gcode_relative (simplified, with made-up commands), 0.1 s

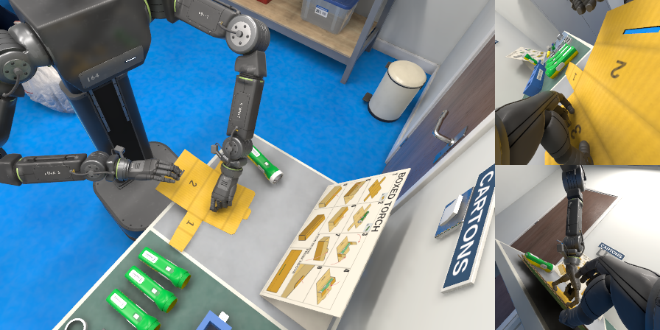R 403 -43 84, 50 51 -70, 50 50 71, 56, tips 12 6 104, 18 75 106, 3 74 105, -10 75 102, -23 74 92. L 540 42 5, 8 3 -100, -35 94 0, 32, tips 12 -9 91, 13 -71 92, 5 -37 62, -8 -34 55, -18 -33 50. Base. Camera 865 -252 917, -34 41 -84, 69 72 8

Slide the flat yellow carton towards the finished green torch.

T1 G91 G1 X-2.5 Y-0.6 Z-11.5 A0.0 B0.0 C0.0 S57.3
T1 M100 (thumb) 0.6 -1.5 0.0
T2 G91 G1 X-0.1 Y-0.2 Z7.6 A0.0 B0.0 C0.0 S32.7
